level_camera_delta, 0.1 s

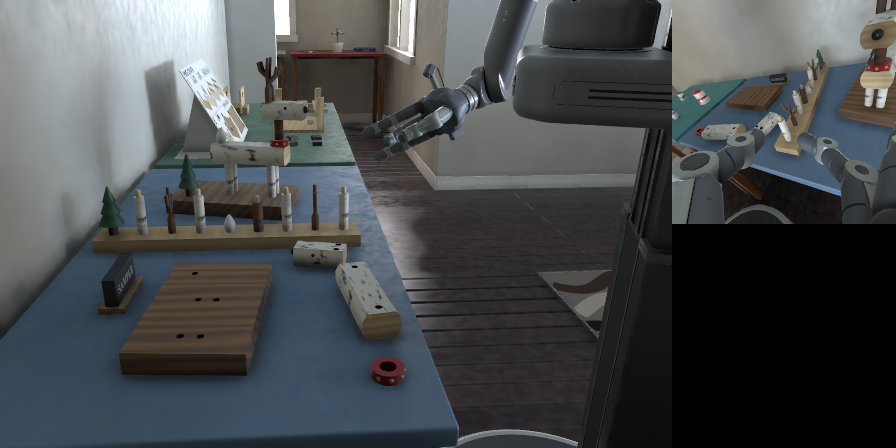R 129 251 1150, -79 32 -53, -42 35 84, 37, tips 0 -34 176, 30 123 159, 0 26 178, -30 123 159. Camera 438, 0 36 93, 100 0 0

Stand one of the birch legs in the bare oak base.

R482513477503495490491t500505499i500502498m500500501r500502498
